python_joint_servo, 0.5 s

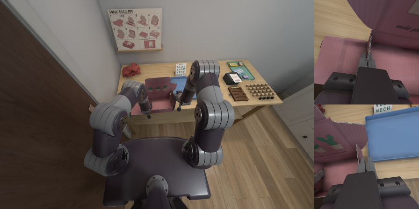R joints 2 33 34 109 -6 -41 0, 518 -192 923, 71 4 -70, 6 -100 0, 8. L joints -24 44 48 81 33 -33 -7, 506 61 821, 63 4 -78, 5 -100 -1, 7. Torso joints 761. Base. Camera 7 -5 1622, 52 -3 -85, -6 -100 0
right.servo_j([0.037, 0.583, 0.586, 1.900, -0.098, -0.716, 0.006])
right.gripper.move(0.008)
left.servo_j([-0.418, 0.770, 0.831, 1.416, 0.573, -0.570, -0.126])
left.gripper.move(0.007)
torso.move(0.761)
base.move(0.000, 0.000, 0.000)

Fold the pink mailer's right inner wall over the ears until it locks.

right.servo_j([-0.074, 0.683, 0.605, 1.812, 0.005, -0.747, 0.010])
right.gripper.move(0.070)
left.servo_j([-0.415, 0.791, 0.837, 1.397, 0.557, -0.579, -0.114])
left.gripper.move(0.000)
